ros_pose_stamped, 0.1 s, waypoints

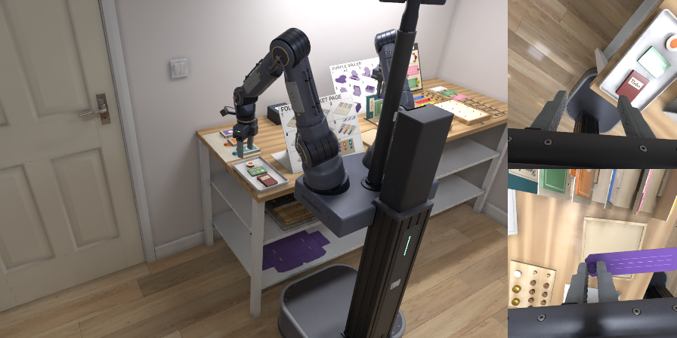R 487 -530 222, 0 0 -100, -96 -27 0, 11. L 332 325 201, 0 0 -100, 54 -84 0, 65. Base. Camera -813 955 945, 73 -43 -53, -49 -87 2
right_pose: {position: {x: 0.4870, y: -0.5303, z: 0.2215}, orientation: {x: -0.796, y: 0.605, z: 0.000, w: 0.002}}
right_gripper: {position: 0.0111}
left_pose: {position: {x: 0.3319, y: 0.3250, z: 0.2008}, orientation: {x: -0.960, y: -0.281, z: 0.000, w: 0.001}}
left_gripper: {position: 0.0654}
base: {forward: 0.0000, left: 0.0000, turn_left: 0.000}

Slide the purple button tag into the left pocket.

right_pose: {position: {x: 0.4758, y: -0.4894, z: 0.2915}, orientation: {x: -0.841, y: 0.541, z: 0.001, w: -0.003}}
right_gripper: {position: 0.0077}
left_pose: {position: {x: 0.3321, y: 0.3248, z: 0.2008}, orientation: {x: -0.960, y: -0.281, z: -0.001, w: -0.001}}
base: {forward: -0.0001, left: -0.0004, turn_left: 0.000}
